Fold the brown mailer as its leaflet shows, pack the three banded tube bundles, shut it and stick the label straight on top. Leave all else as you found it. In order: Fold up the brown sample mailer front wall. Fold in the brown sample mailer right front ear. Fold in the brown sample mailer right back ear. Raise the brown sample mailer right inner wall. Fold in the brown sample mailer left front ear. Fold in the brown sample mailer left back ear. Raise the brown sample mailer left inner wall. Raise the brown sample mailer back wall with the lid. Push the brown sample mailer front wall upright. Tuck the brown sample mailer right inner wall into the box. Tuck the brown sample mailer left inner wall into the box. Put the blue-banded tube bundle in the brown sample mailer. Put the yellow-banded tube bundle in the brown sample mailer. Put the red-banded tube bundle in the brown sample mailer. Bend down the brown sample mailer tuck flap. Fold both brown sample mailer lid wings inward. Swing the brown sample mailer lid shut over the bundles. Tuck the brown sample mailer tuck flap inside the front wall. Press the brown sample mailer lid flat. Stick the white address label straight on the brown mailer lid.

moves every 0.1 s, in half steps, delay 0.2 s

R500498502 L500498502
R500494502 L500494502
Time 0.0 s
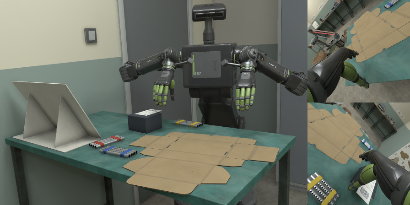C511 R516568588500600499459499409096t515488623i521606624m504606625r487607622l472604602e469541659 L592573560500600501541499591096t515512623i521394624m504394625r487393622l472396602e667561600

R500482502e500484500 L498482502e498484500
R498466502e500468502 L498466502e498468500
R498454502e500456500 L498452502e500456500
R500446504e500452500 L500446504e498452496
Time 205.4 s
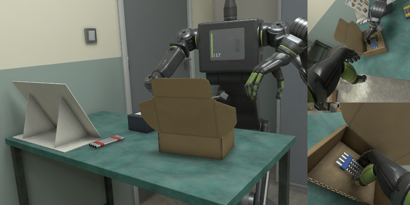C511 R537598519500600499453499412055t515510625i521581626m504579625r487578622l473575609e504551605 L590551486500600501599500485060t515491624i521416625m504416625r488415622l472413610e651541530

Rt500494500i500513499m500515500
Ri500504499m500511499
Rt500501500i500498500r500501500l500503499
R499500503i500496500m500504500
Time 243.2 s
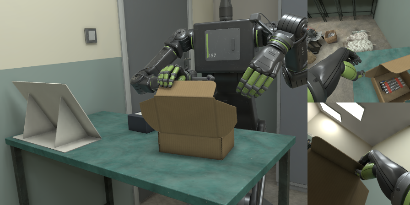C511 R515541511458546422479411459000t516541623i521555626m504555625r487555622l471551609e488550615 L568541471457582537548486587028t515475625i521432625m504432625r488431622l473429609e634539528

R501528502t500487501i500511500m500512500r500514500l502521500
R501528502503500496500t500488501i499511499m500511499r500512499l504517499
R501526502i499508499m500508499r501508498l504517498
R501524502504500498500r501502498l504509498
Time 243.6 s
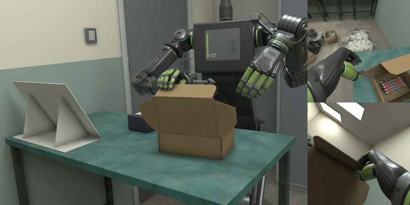C511 R515545512458546422479411459015t516534624i522565626m504565626r487565623l471559610e488551616 L568541471457582537548486587028t515475625i521432625m504432625r488431622l473429609e634539528

R501526502505500497500m500498499l503506499
R498524501505500497500t499499500i499496500m500496499r500497499l499498501
R499518503505502497500i499495500m500494499l498495501
R500508504507502496500i500494500m500493499r500496500l498494501
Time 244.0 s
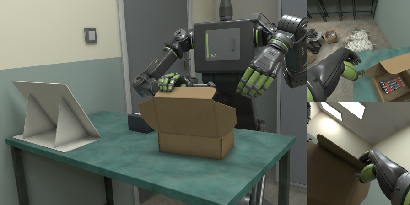C511 R516550512459548422477412458034t516526624i521575625m504575625r488575621l475577608e489553617 L568541471457582537548486587028t515475625i521432625m504432625r488431622l473429609e634539528

R503486510509500495500i500493499m500493499r500495500e495488494
R506466515512500494500i500493499m501493499e490480489
R506452517520502490500m501494499r500498501e490476480
R506446517525500487500i500496500m500495500
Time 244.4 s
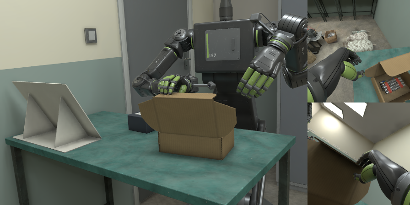C511 R516550513459551424476414455030t515526624i521571625m504571625r488570621l473571609e489552617 L568541470457582537548486587028t515475625i521432625m504432625r488431622l473429609e634539528

R511444521523500488500m500497500
R514444527518500491500i500501501m500500501
R515452528514500493500m500502500
R513462525509500495500
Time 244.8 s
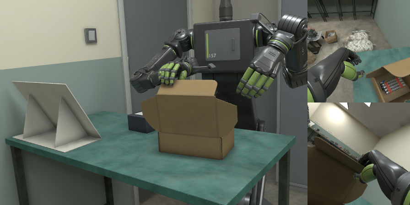C511 R518540517464566434468425442025t515526624i521566625m504566625r488569622l473571609e487547612 L568541470457582537548486587028t515475625i521432625m504432625r488431622l473429609e634539528

R508478516m500502500
hold
R499498503500500500500
hold
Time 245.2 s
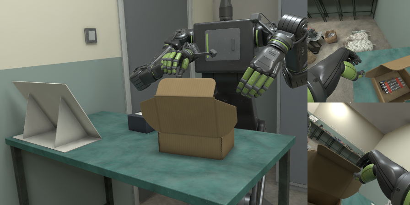C511 R521532522467572439466430437027t515526624i520567625m504568625r488569622l473571609e487544608 L568541471457582537548486587028t515475625i521432625m504432625r488431622l473429609e634539528

R497498504502500499500 L498502505
R485504515505498493500e481492516 L492518515499500503500
R469510527511494486500 L484536526497500504500
R456516536516492478500 L472546537495500503500
R450524537519492472500 L466548543
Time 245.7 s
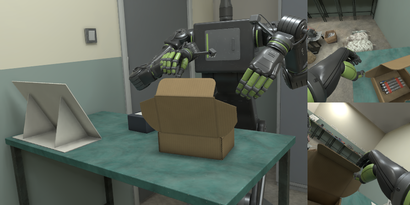C511 R520533523469574440464433435027t515526624i520567626m504568625r488569622l473571609e486544610 L567543471456582537548486587028t515475625i521432625m504432625r488431622l473429609e634541529

R447532523518492470500 L469546536
R443538503517492468500 L476540524
R433532476516492469500e474478541 L483530515
R424520458513492469500 L488522511
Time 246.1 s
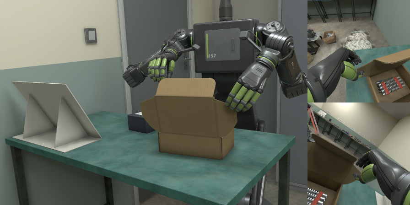C511 R510539530488585449457449425027t515526624i520567626m504568625r488569622l473571609e477542623 L561553479455582535548489587028t515475625i521432625m504432625r488431622l473429609e634551535

R423504456512494467500 L495512507
R432498465512494467500
R449500475515496468500 L503496501498500501500
R468508485516496469500
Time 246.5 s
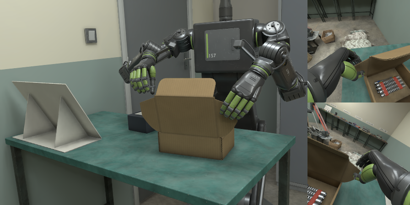C511 R495545523512590459452469418027t515526624i520567626m504568625r488569622l473571609e473537629 L558559481455582535548489587028t515475625i521432625m504432625r488431622l473429609e633554538

R482512491516496469500
R489516492516496469500
R495518494518498470500
R500522496518500473500
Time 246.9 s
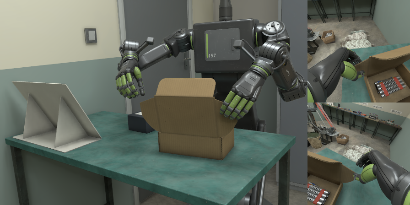C511 R487546519536588470450491414027t515526624i520567626m504568625r488569622l473571609e472534626 L558559481455582535548490587028t515475625i521432625m504432625r488431622l473429609e633554538

R515530494510500484500
R528540492
R526536493
R521526496
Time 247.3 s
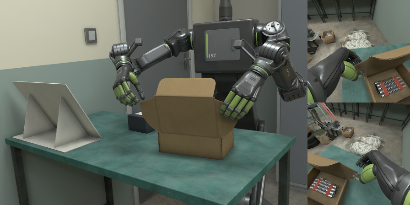C511 R488552517553582480451511413027t515526624i520567626m504568625r488569622l473571609e474535621 L558559481455582535548490587028t515475625i521432625m504432625r488431622l473429609e633554538

R512512498
hold
R501498502
hold
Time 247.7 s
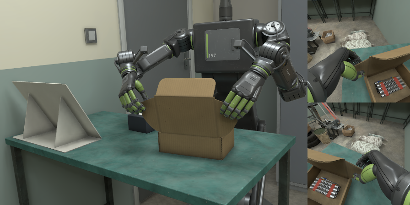C511 R492558516553583480451511413027t515526624i520567626m504568625r488569622l473571609e476538621 L558559481455582535548490587028t515475625i521432625m504432625r488431622l473429609e633554538

hold
hold
hold
R503498501 L503498501
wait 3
R502498504500502500500t500505500i501495500m500496500r500495500l500495500 L501498502500498500500t500494500i500504500m500504500r500505500l500505500
R502498504500504500500 L502498504499494498500
R502498504500506500500t500505500i500494500m500496500r500495500l500495500 L502498504499492498500t500494500i500504500m500504500r500505500l500505500
R504496503500508500500t500504500i500494500m500496500r500495500l500495500 L504498503500492500500t500495500i500504500m500504500r500505500l500505500
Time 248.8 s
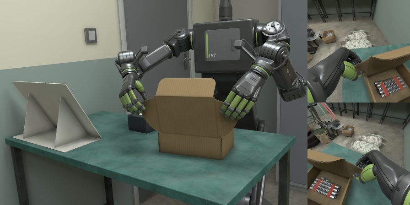C511 R492558516553583480450511414023t515528624i521565626m504566625r488566622l473568609e476538621 L558559481455582534547490588024t515472625i521433625m504434625r488434622l473432609e633554538

R504496503501510502500t500504500i500494500m500496500r500495500l500495500 L502498504500492500500t500495500i500504500m500504500r500505500l500505500
R502498504501510502500t500504500i500494500m500495500r500494500l500495500 L502498504500492500500t500495500i500504500m500504500r500505500l500505500
R502498504501508502500t500504500i500494500m500495500r500494500l500495500 L502498504500490500500t500495500i500504500m500504500r500505500l500505500
R504498503501508502500t500504500i500494500m500495500r500494500l500495500 L502496504499490498500t500495500i500504500m500504500r500505500l500505500
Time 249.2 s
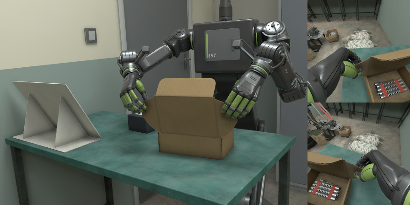C511 R492558516551583477445511417011t515533624i521558626m504561625r488560622l473562609e476538621 L558559481453583531541489590012t515465625i521439625m504439625r488440622l473438609e633555539

R505496506499514503500t500504500i500495499m500495500r500494500l500495500 L505496509497486499500t500495500i500504500m500505500r500505500l500505500
R511496512499520503500t500505500i500497499m500495500l500495500 L507496514496480500500t500495499i500505500m500505500r500503500l500505500
R515496519497526504500t501500500m500495500r500500499 L508496520496474500500t500500499i500505500m500505500r500500499
R518496522497532504500t501504499i500497500m499500500r500498499l500495500e501508511 L509496527496468500500i500505500m499500500r500500499
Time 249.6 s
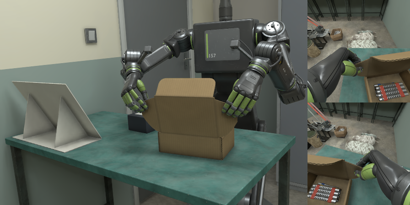C511 R492558517547584472437510423002t515536625i521552626m504555625r487553622l472556609e476539622 L559559482451584525532490594002t515461625i521443625m504444625r487445622l473444609e634557540

R520498521497534504500t501508497i499495498m500501499 L508496529496466500500t500495499i500500499m500501500r500502499l500502500
R524498519496534505500t502513496i499494498m500500499r501497499 L507496530496464500500t501489498i500501499m500501499r500502499
R525498518496536505500t503513496m500498499r501495498 L502498530495464503500t502486496i500504498m500503498
R526498516497536504500m500498499 L500498530495466503500t502487496i500506498m500504498r501504499
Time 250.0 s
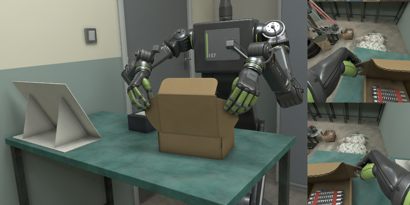C511 R495557521537584460420506440000t514537625i521550625m504554625r487555623l472550609e476541625 L561558487447584509508494600001t515461625i521446625m504444626r487443622l473448609e634562546

R528500515497536504500i499493497 L498498530496466502500i499507497m500506497e489512517
R529500512496534505500 L497498529496466502500i499508497e495506507
R528498510496530502500 L498498526496470502500e492504506
R522498509498524501500 L498498522496476502500m501505498e492502502
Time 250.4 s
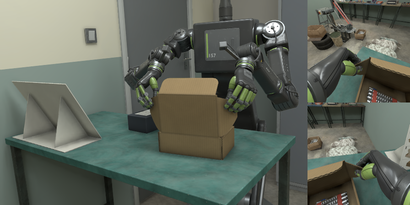C511 R499557524521584449407502464000t514538624i521551626m504554625r487554622l472550609e480545622 L561558492446584491481498598000t515458624i521444626m503444625r487445622l473448609e632567551

R513498504498512501500 L497498515498488501500e497498499
Le499498498
R504498500500500500500
hold
